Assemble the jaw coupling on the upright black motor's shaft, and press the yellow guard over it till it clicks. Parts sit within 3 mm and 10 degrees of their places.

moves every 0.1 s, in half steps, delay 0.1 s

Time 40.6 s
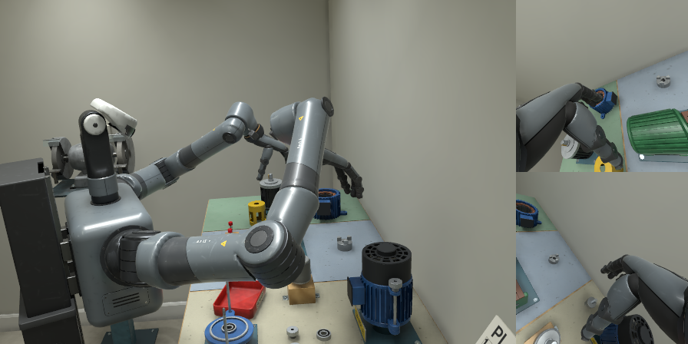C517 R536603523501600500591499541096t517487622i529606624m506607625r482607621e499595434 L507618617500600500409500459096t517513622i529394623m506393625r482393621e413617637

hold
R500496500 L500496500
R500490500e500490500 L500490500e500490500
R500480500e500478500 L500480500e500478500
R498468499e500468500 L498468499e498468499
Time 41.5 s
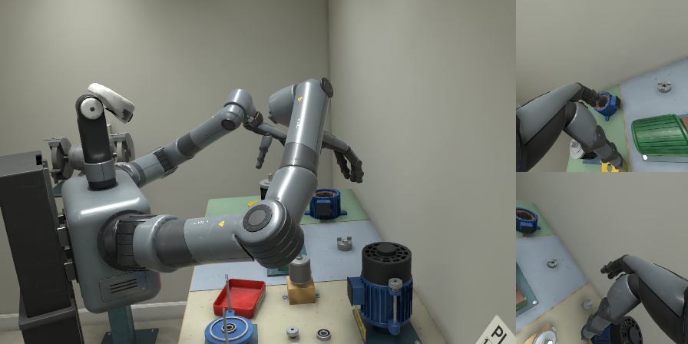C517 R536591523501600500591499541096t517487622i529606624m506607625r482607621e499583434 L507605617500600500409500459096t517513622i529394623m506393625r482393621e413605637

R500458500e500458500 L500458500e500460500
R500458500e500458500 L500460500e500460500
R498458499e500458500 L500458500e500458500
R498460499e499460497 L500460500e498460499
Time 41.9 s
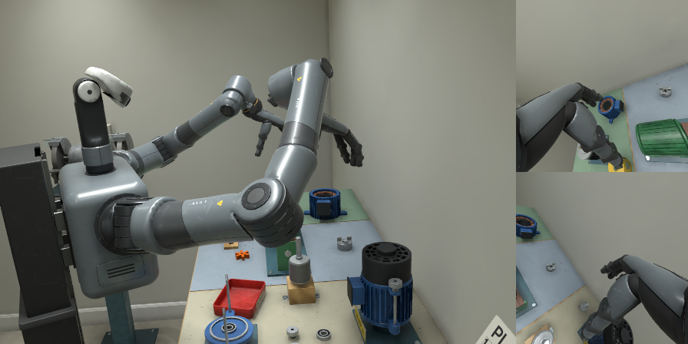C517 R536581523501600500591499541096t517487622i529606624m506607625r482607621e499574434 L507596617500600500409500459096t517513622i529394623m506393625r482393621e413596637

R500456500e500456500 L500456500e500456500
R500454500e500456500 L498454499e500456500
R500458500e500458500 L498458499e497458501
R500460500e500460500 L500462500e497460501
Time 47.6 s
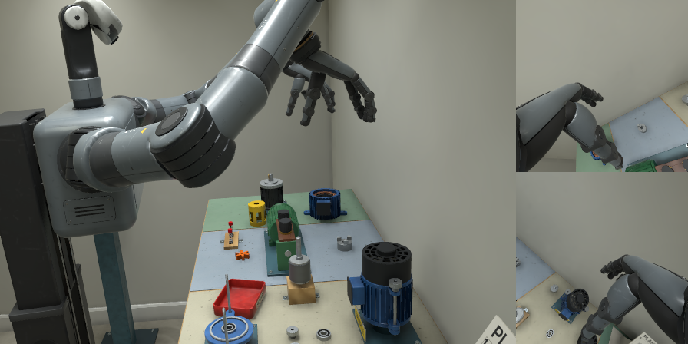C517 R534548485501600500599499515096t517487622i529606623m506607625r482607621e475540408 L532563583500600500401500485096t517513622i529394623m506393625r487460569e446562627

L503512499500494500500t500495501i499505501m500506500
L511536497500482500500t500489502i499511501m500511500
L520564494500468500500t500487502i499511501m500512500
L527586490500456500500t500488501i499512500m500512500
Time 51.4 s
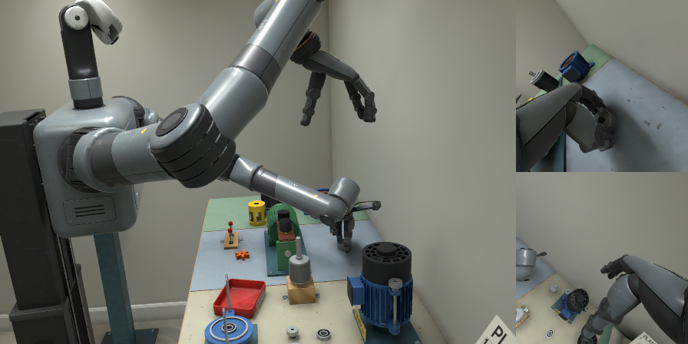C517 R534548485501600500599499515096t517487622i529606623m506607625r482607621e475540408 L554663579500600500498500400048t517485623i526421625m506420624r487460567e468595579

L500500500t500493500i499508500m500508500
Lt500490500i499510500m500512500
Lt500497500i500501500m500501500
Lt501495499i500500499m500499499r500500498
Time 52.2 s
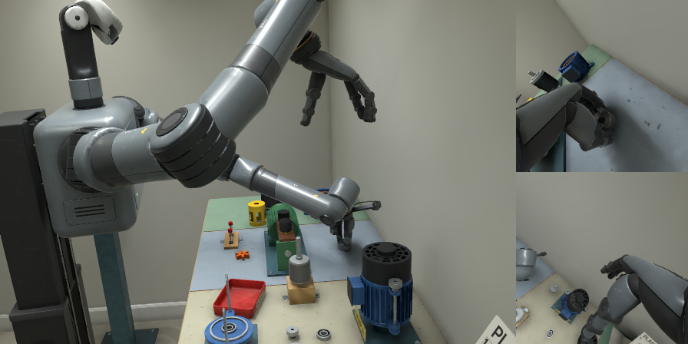C517 R534548485501600500599499515096t517487622i529606623m506607625r482607621e475540408 L554663579500600500498500400037t517479623i526425624m506425624r487460563e468595579

hold
Lr500500497
hold
L500486500
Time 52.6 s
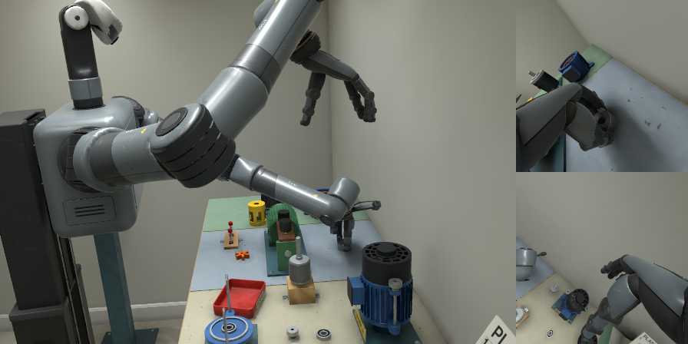C517 R534548485501600500599499515096t517487622i529606623m506607625r482607621e475540408 L554663579500600500498500400037t516479624i526426624m506426624r487460560e468595579

L500462500t501490498m500504499r500499498
L496436507500506500500e495486546
L489416519500516500500e486482573
L480412537500528500500r500499499e469484594
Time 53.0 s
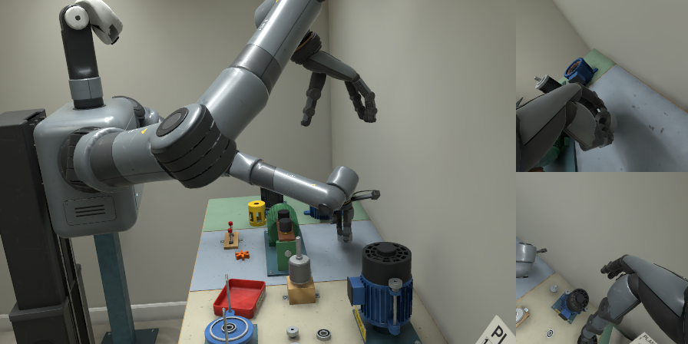C517 R535548484501600500599499515096t517487622i529606623m506607625r482607621e475540408 L553651581500600500492500400036t516479623i526426624m506427624r487459558e466592589

L471422555500542500500e451484608
R498500503 L462440566499552502500e435480615
L459456568499556502500
L460470567500558500500
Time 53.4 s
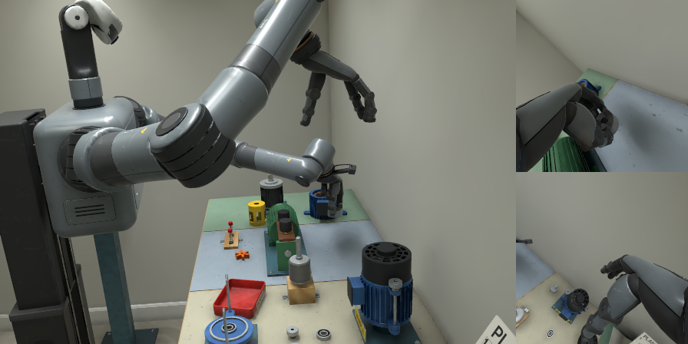C517 R534548485501600500599499515096t517487622i529606623m506607625r482607621e475540408 L545637594500600500457499410036t516479623i526426624m506427624r487458557e453588613

R499498497 L462478566500558500500
L461484565500558500500
L461484565500556500500e414450565
L460486567500556500500e415440556
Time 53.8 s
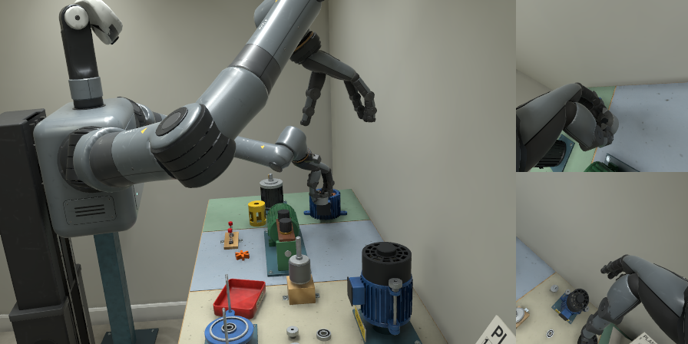C517 R534548485501600500599499515096t517487622i529606623m506607625r482607621e475540408 L537633608499600500423500437036t516479623i526426624m506427624r487458557e434580630

L460486569500558500500
L461486568499558502500
R500500500 L461488568499556502500
L461488568499556502500t502490498r500499499
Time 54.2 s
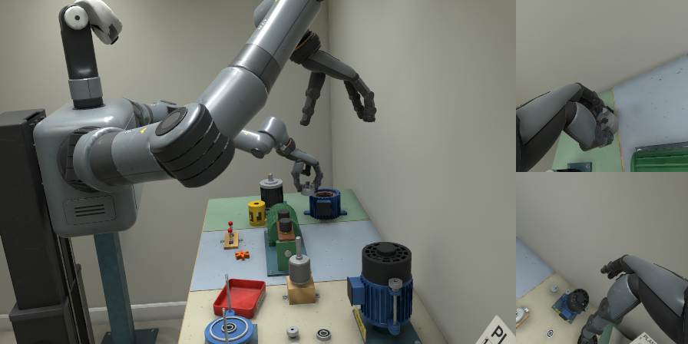C517 R534548485501600500599499515096t517487622i529606623m506607625r482607621e475540408 L528631623498600500403499475036t516479623i526426624m506427624r487458557e418566638

L461486568500558500500
L461486568500556500500
L461488568499554502500
L462486566499556502500
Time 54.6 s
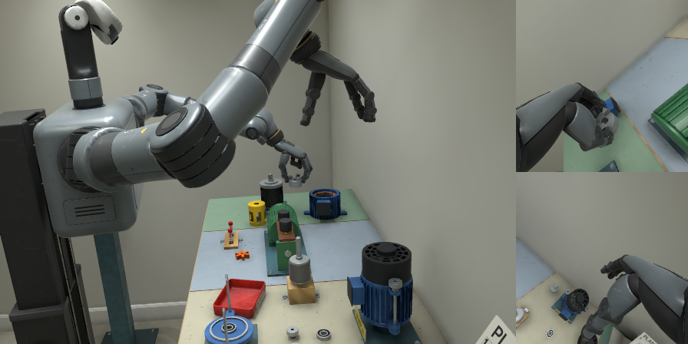C517 R534548485501600500599499515096t517487622i529606623m506607625r482607621e475540408 L520628638498600501401498517036t517479623i526426624m506427624r486457556e411555639

L462486563499558502500
L459488564499558502500
L459488564499558502500
L459490564499560502500
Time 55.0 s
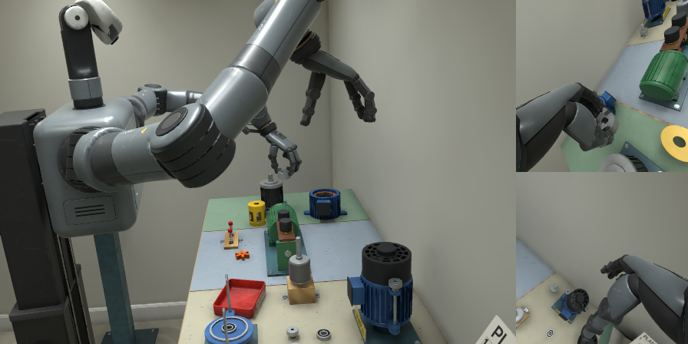C517 R534548485501600500599499515096t517487622i529606623m506607625r482607621e475540408 L511625653499600501417498556036t517479623i526426624m506427624r486457556e413557639

L459490564499560502500
L462492559499554502500
L470494545498544503500
L477500530500530504500
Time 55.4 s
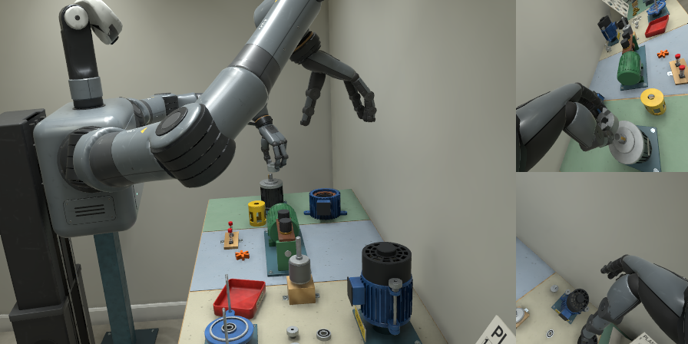C517 R534548485501600500599499515096t517487622i529606623m506607625r482607621e475540408 L504623666500600501445499583036t517479623i526426624m506427624r486457556e424564636

L486508515500518504500
L492512505501510503500
L497510501
L498506499
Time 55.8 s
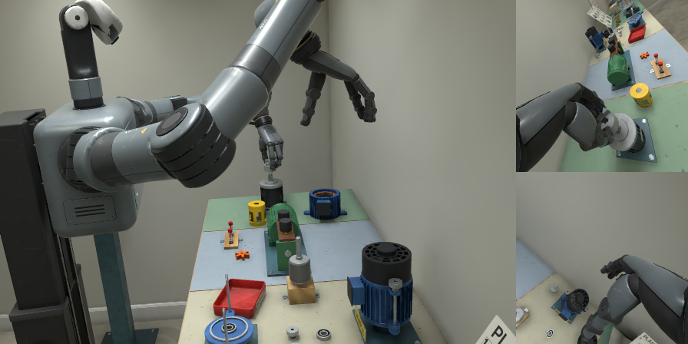C517 R534548485501600500599499515096t517487622i529606623m506607625r482607621e475540408 L502625669499600501453499588036t517479623i526426624m506427624r486457556e429566635

hold
hold
L500500500
hold
hold
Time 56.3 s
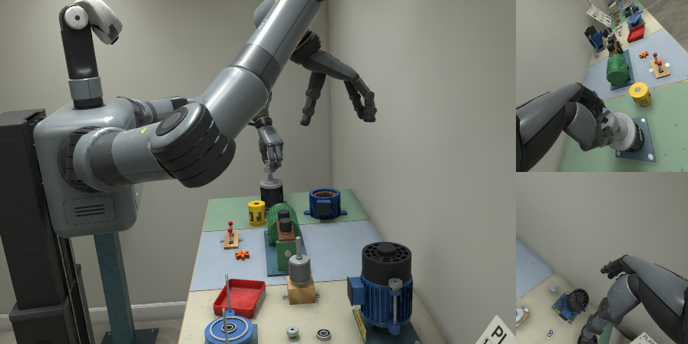C517 R534548485501600500599499515096t517487622i529606623m506607625r482607621e475540408 L502625669498600501453498588036t517479623i526426624m506427624r486457556e429566635

hold
hold
hold
L498498499
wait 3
L499502502494504499500
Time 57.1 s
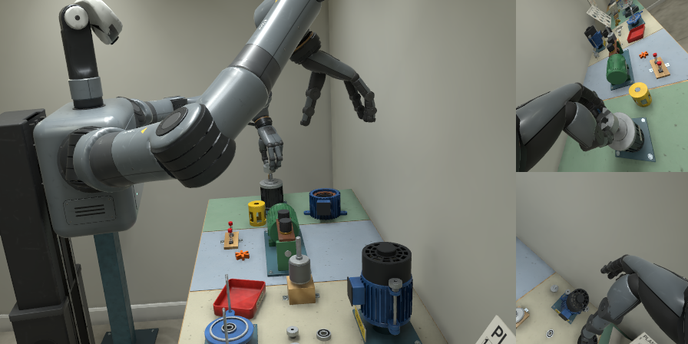C517 R534548485501600500599499515096t517487622i529606623m506607625r482607621e475540408 L502625669498600501452498588036t517479623i526426624m506427624r486457556e429566635

L501504503490508497500
L502506501490508497500
L503508499494508499500
L501508498497506501500m500502500
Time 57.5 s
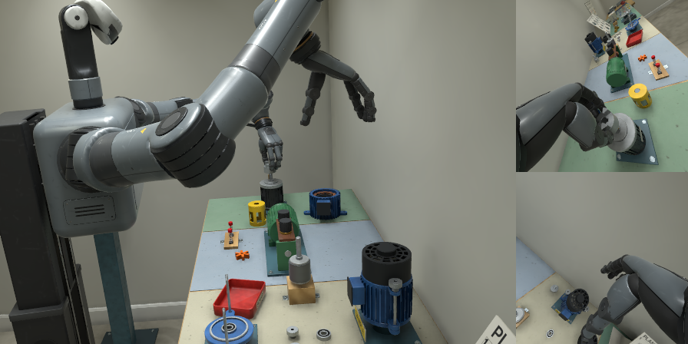C517 R535548485501600500599499515096t517487622i529606623m506607625r482607621e475540408 L502626669500600495457505590036t517479623i526426624m506427624r486457556e437567631

L499506497
L498506499
L497508501
L500510500
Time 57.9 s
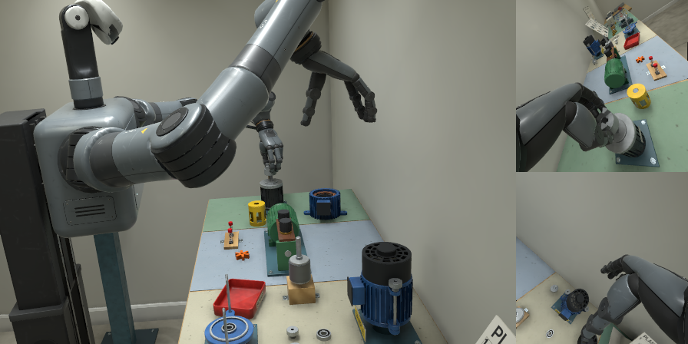C517 R534548485501600500599499515096t517487622i529606623m506607625r482607621e475540408 L502628669500600494459505591036t517479623i526426624m506427624r486457556e439568630

L500512500
L501508498
hold
hold
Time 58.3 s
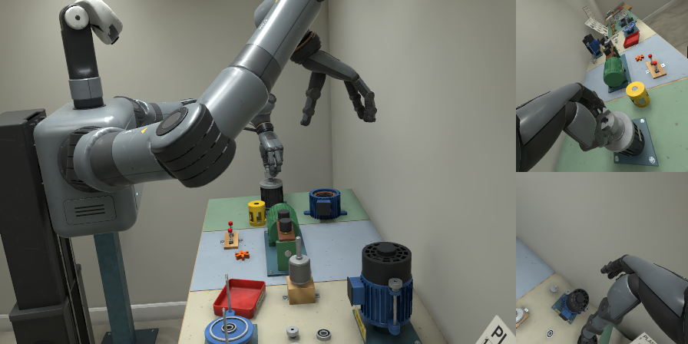C517 R535548485501600500599499515096t517487622i529606623m506607625r482607621e475540408 L503630669500600494459505591036t517479623i526426624m506427624r486457556e440568630

L498498499
L498500499
L498506499
L498512499
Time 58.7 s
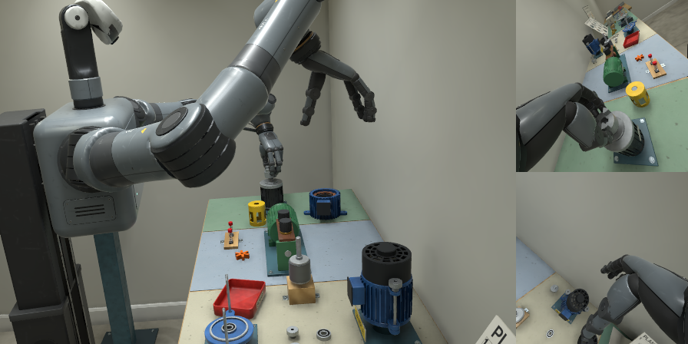C517 R535548485501600500599499515096t517487622i529606623m506607625r482607621e475540408 L502630669500600494459505591036t516479623i526426624m506427624r486457556e440568630

L500516500
L501516498t502493499i500505499
L499510497t501498500i500502500m500501500e521498492
Lt500501500i500499500m500499500
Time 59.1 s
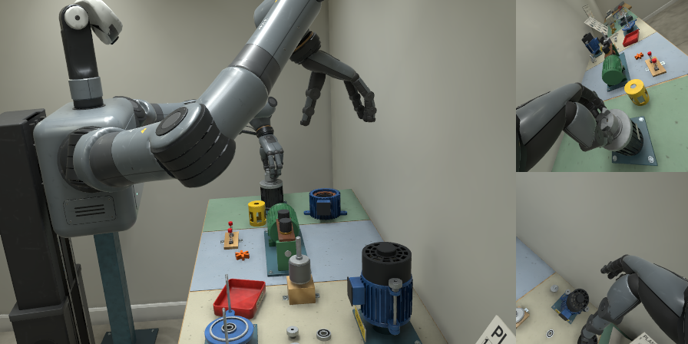C517 R534548485501600500599499515096t517487622i529606623m506607625r482607621e475540408 L503633669500600494459505591036t516479623i526426624m506427624r486457556e445568627

Lt500501500i500498500m500498500
Lt500501500i500497500m500497500
Lt500502500i500497500m500497500
Lt500503500i500497500m500496500
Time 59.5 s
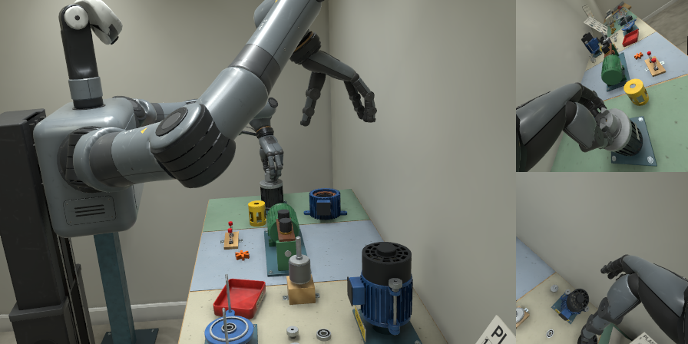C517 R534548485501600500599499515096t517487622i529606623m506607625r482607621e475540408 L502634669500600494459505591041t516481623i526423624m506425624r486457556e445568627

Lt500504500r500500501
Li500499500r500501505
hold
Lt501501500r500501505
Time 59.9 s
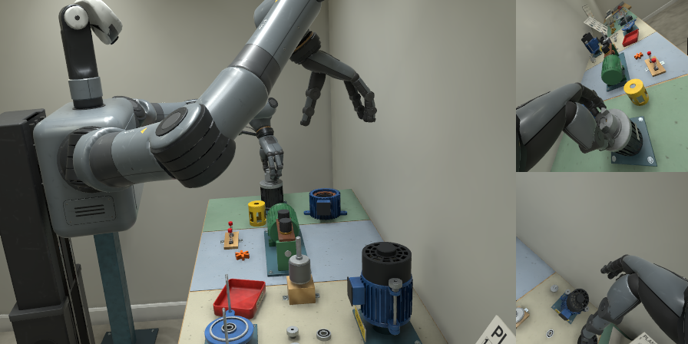C517 R534548485501600500599499515096t517487622i529606623m506607625r482607621e475540408 L502633668500600494459505591047t516485623i526421624m506421624r487458559e445568627

Lr500501505
Lr500501505
Lr500501504
hold
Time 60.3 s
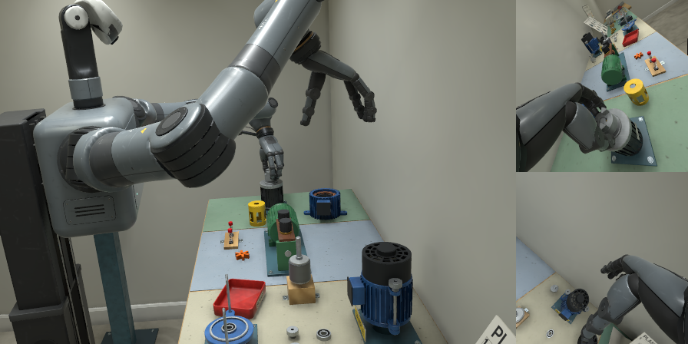C517 R534548485501600500599499515096t517487622i529606623m506607625r482607621e475540408 L502633669500600494459505591047t517485623i526421624m506421624r487459565e445568627

L500496500t500503500i500497500m500497500
L500476500501502498500t500505500i500495500m500495500
L499454497501506498500
L493446481501510498500
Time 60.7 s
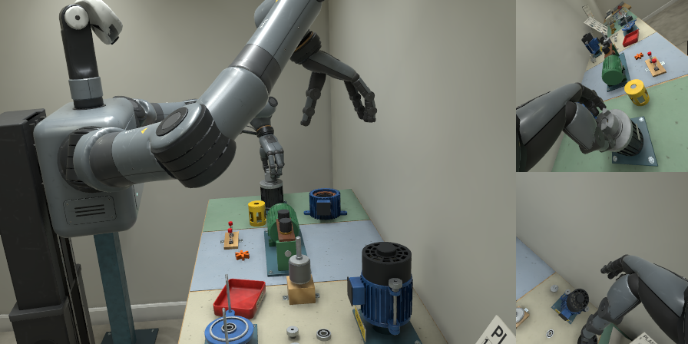C517 R535548485501600500599499515096t517487622i529606623m506607625r482607621e475540408 L503630669500600495460505591054t517488623i527418624m506418624r487459566e440567630

L488446462500514500500
L483458447500516500500
L482486426501520498500e430476523
L478512409501522498500e433476518
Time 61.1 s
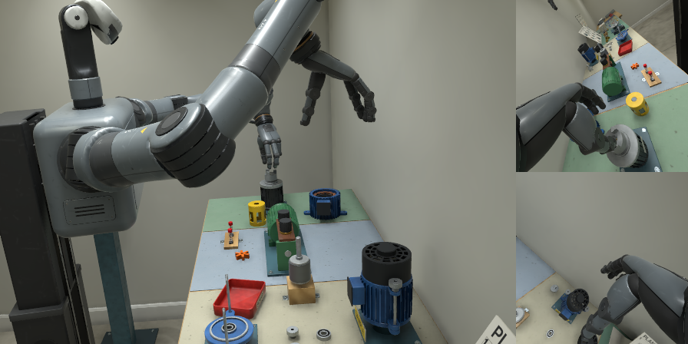C517 R534548485501600500599499515096t517487622i529606623m506607625r482607621e475540408 L500620660500600496470504595057t517490623i527417624m506416624r487459566e423563637

L473524402499522497500
L472526404498522499500
L474526405500522500500
L476526404501522498500
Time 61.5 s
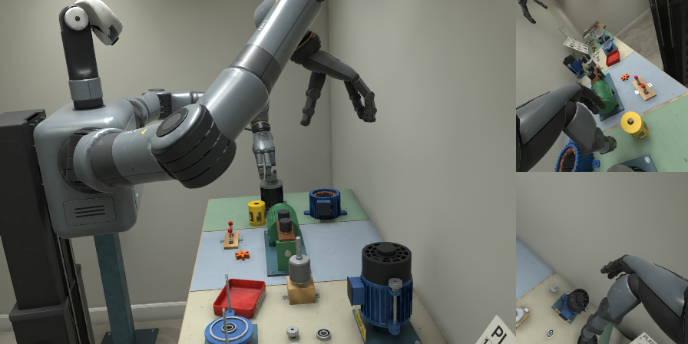C517 R534548485501600500599499515096t517487622i529606623m506607625r482607621e475540408 L494626639500600497487503599057t517490623i527416624m506416624r487459566e413558639

L475526406501522498500
L475524406501522498500
L474526405500522500500
L474526405500522500500e502500501
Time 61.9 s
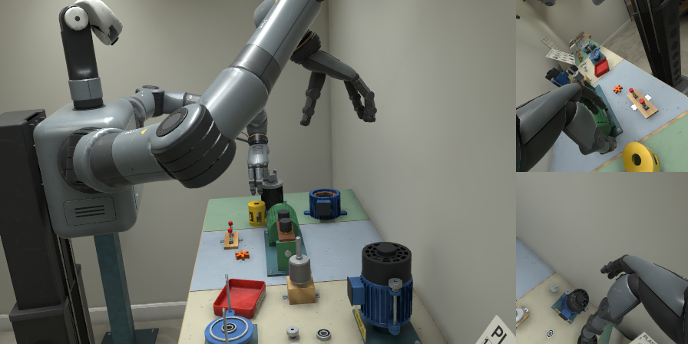C517 R534548485501600500599499515096t517487622i529606623m506607625r482607621e475540408 L488631618501600498503502600057t517490623i527416624m506416624r487459566e409557639

L475526406501522498500
L475524406501522498500
L474526405502522501500
L474528407502522501500
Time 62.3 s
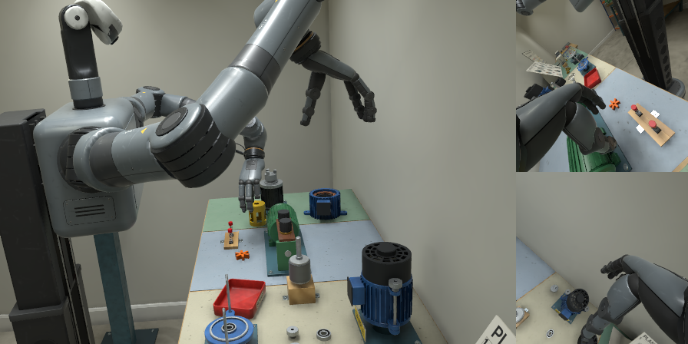C517 R534548485501600500599499515096t517487622i529606623m506607625r482607621e475540408 L482637597500600499520501598057t517490623i527416624m506416624r487459566e411560639

L475532410500522500500
L479538422500518500500
L486544450500510500500
L492544474500506500500
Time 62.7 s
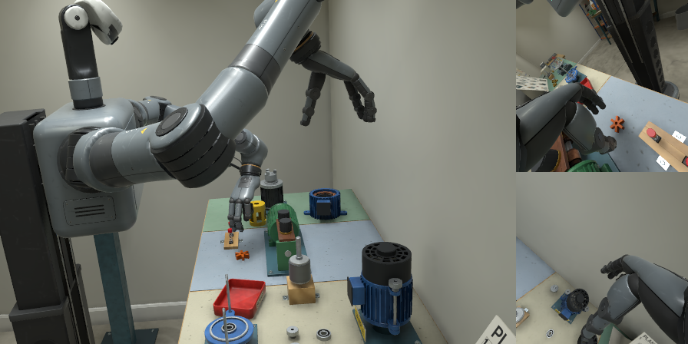C517 R534548485501600500599499515096t517487622i529606623m506607625r482607621e475540408 L477645579500600500534500594057t517490623i527416624m506416624r487459566e415569638

L496534491
L498522499
L499512502
L500506500
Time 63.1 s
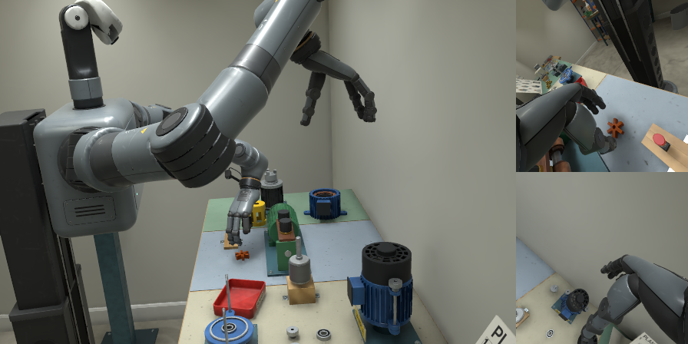C517 R534548485501600500599499515096t517487622i529606623m506607625r482607621e475540408 L476651577500600500536500593057t517490623i527416624m506416624r487459566e416573637

hold
hold
hold
hold
L498520496t500497500i500502500m500502500e504508498
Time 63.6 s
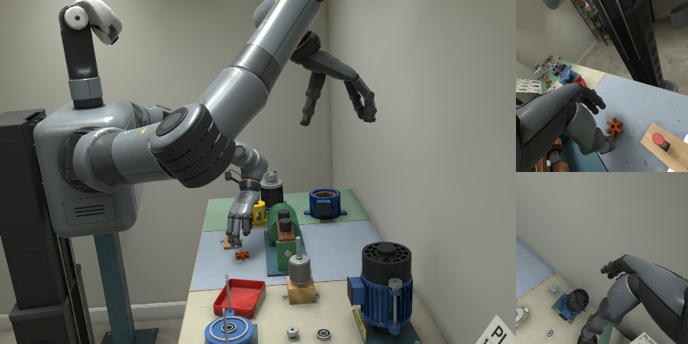C517 R534548485501600500599499515096t517487622i529606623m506607625r482607621e475540408 L476652577500600500536500593057t517490623i527416624m506416624r487459566e416573637

L498540492i500501500m500501500e508518495
L498546492t500493500i500503500m500502500r500500499
L499542495t500497500m500502500r500500501
L499532497i500501500m500501500
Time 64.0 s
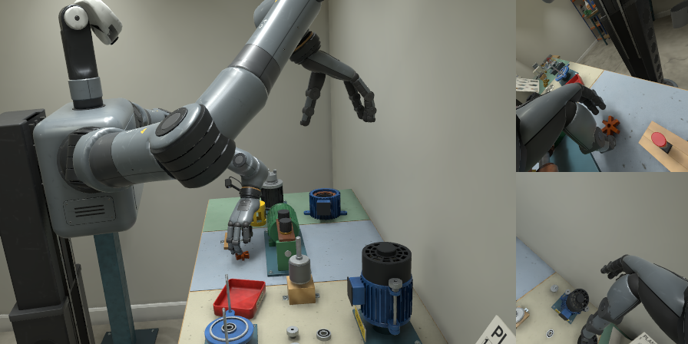C517 R534548485501600500599499515096t517487622i529606623m506607625r482607621e475540408 L476660576500600500536500593051t517486623i527418624m506418624r487459566e417578635

L500520500t500495500i500503500m500504500r500500499
L498510499t500500501i500501500m500501500r500501500
Lt500496500i500503500m500502500r500500499
Lt500503500i500501500r500500501
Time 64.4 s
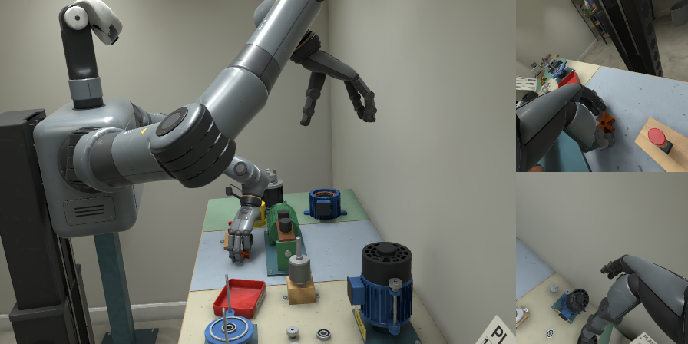C517 R534548485501600500599499515096t517487622i529606623m506607625r482607621e475540408 L476664575500600500536500593046t517483624i527421624m506420625r487460566e418579635

hold
hold
hold
L500500500t500499500
L500502500t500495500i500502500m500502500r500500499
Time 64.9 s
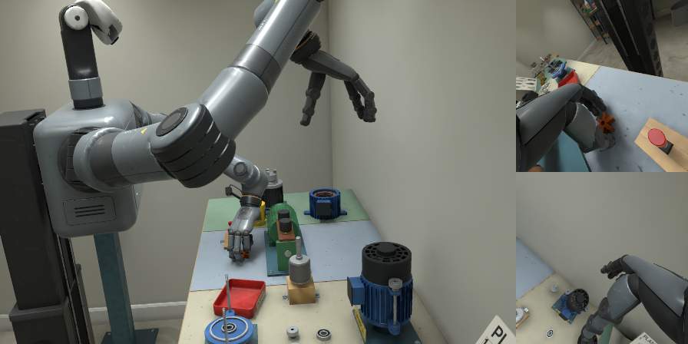C517 R534548485501600500599499515096t517487622i529606623m506607625r482607621e475540408 L476664575500600500536500593047t517485623i526421624m506421625r487460567e417579635

Lt500498500r500501500
Lt500493500i499507500m500507500r500501500
Lt500489500i499512500m500512500r500500501
Lt500489500i499511500m500512500
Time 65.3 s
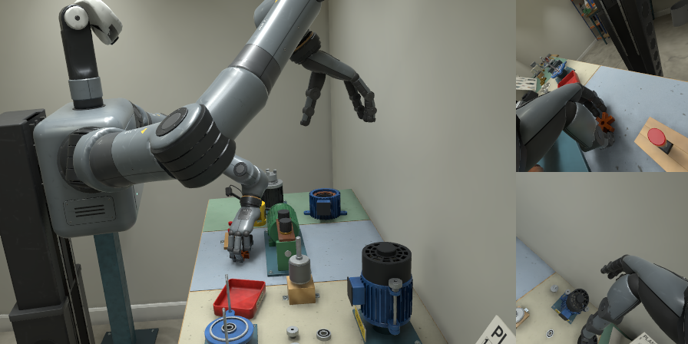C517 R534548485501600500599499515096t517487622i529606623m506607625r482607621e475540408 L476664575500600500536500593035t517479624i526428625m506427625r487460567e418580635

Lt500489500i499508500m500511500
Lt500497499i500500499m500499499r500500499
Lt501493498i500501499m500500498r500500497
Lt501489497i500502499m500502498
Li500504499m500504498r500500497
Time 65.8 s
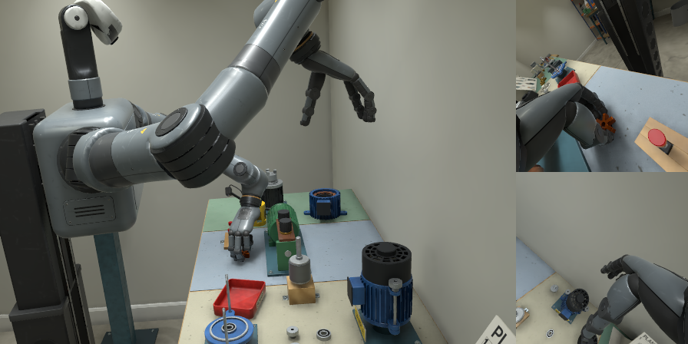C517 R534548485501600500599499515096t517487622i529606623m506607625r482607621e475540408 L476664575500600500536500593031t517477624i526430625m506429625r487460565e418580635

Lt501490498i499507499m500506499r500500497
Lm500507498r500500497
Lr500500497
L500496500t501490498r500500497
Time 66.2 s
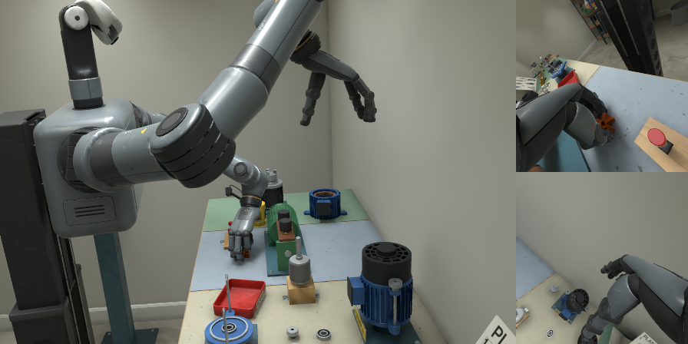C517 R534548485501600500599499515096t517487622i529606623m506607625r482607621e475540408 L476664575500600500536500593030t517477624i526430625m506430625r487460562e418580635

L500476500
L501448503500498500500m500505499r500499497
L503422514500492500500
L508408529498484499500
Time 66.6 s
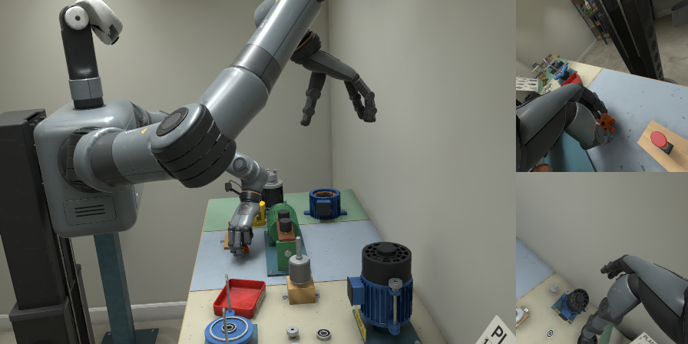C517 R535548485501600500599499515096t517487622i529606623m506607625r482607621e475540408 L476656576500600500535500594030t517477624i526431625m506430625r487459559e416573637

L512412549497472501500r500499499
L517424569499460502500
L524440584499450502500
L527454594499446502500
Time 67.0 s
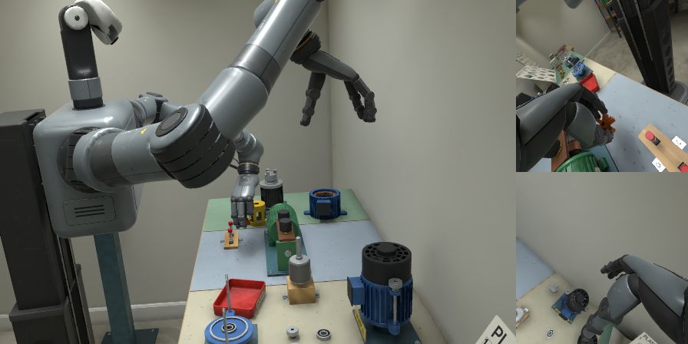C517 R534548485501600500599499515096t517487622i529606623m506607625r482607621e475540408 L479638588500600500511500599030t517477624i526431625m506430625r487458557e407556639

L527466598500444500500
L529472599500442500500r500499499
L528474601500442500500
L528474601500442500500
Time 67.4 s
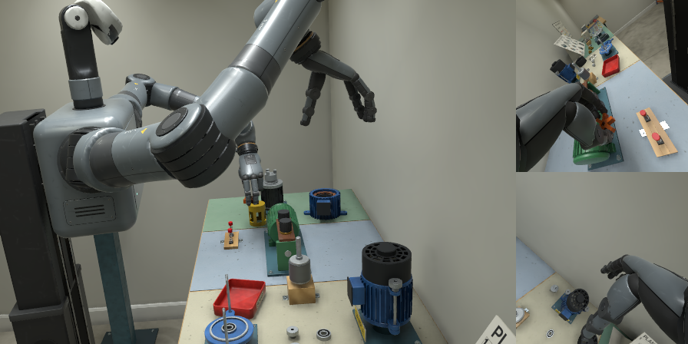C517 R534548485501600500599499515096t517487622i529606623m506607625r482607621e475540408 L486631609500600499468501595030t517477624i526431625m506430625r486458557e402544637

L528474601500442500500
L527474598500442500500
L527474598500442500500
L528474601500442500500
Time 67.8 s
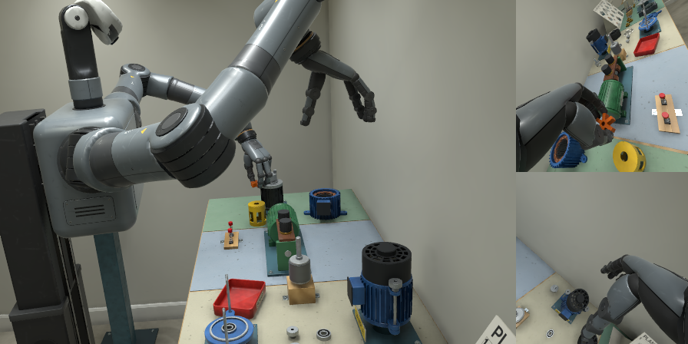C517 R534548485501600500599499515096t517487622i529606623m506607625r482607621e475540408 L492625631500600499430501572030t517477624i526431625m506430625r486457556e400538636

L528474601500442500500
L528474601500442500500
L527476598500442500500
L527480594502444501500
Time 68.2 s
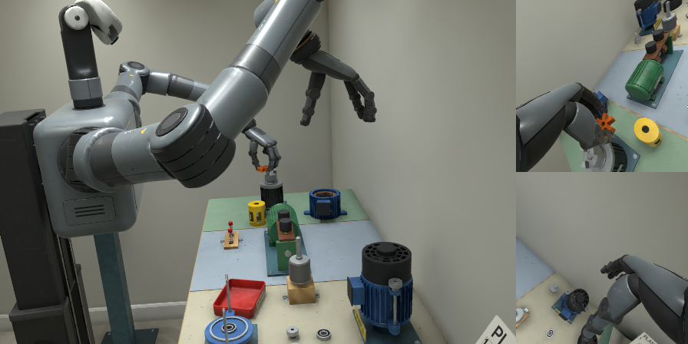C517 R534548485501600500599499515096t517487622i529606623m506607625r482607621e475540408 L498619654500600498406501535030t517477624i526431625m506430625r486457556e400539636

L521498573502456501500
L514516550502470501500
L508526526503484499500
L505524508
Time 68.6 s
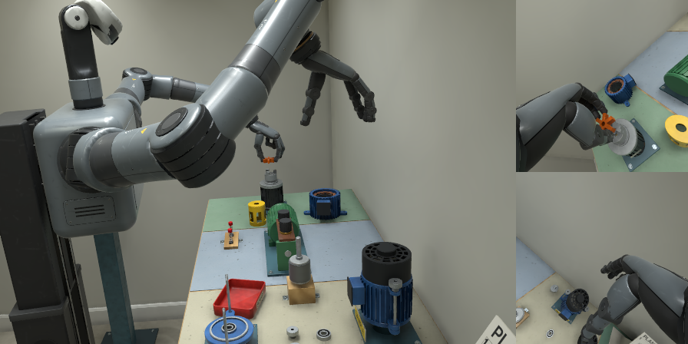C517 R534548485501600500599499515096t517487622i529606623m506607625r482607621e475540408 L503620668500600498400500506030t517477624i526431625m506430625r486457556e402544638

L500516500
L498508499500500500500
hold
L499502497
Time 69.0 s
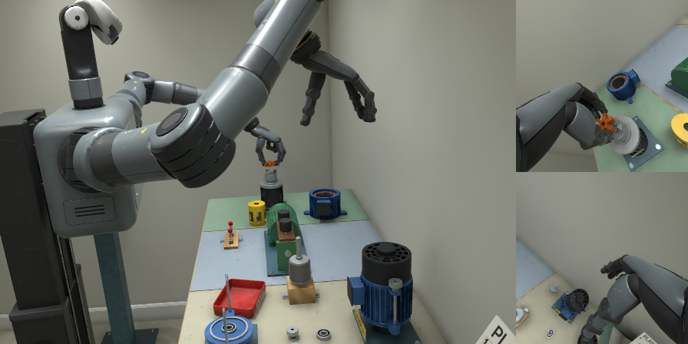C517 R534548485501600500599499515096t517487622i529606623m506607625r482607621e475540408 L503623668500600499400500505030t517477624i526431625m506430625r486457556e402546638

hold
L500500500
hold
hold
L499504497
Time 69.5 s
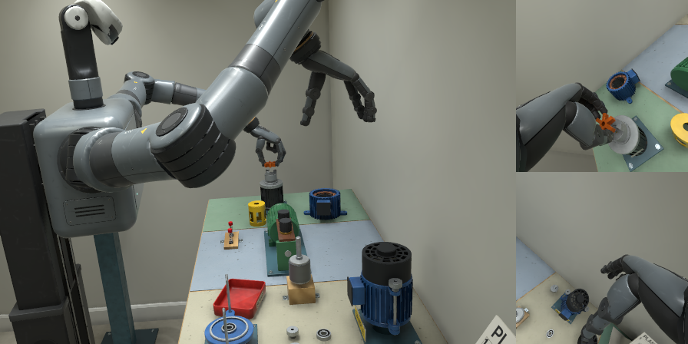C517 R534548485501600500599499515096t517487622i529606623m506607625r482607621e475540408 L503623668500600499400500505030t517477624i526431625m506430625r486457556e402546638

L499510495e503494499
L498514496
L500512500
L500512500
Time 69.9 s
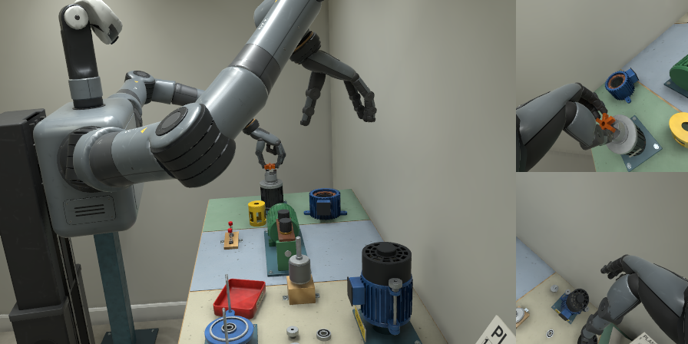C517 R534548485501600500599499515096t517487622i529606623m506607625r482607621e475540408 L503626668500600499400500505030t517477624i526431625m506430625r486457556e403546638

L500510500
L500510500
L500510500
hold
